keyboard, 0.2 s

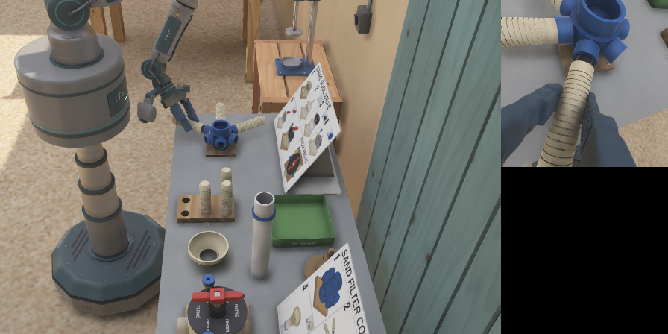R -192 1134 1528, 49 81 -33, -45 -9 -89, 32. Base. Camera 1192, 2 65 76, 100 -3 0

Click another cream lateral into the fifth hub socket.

> d9 s5 x32
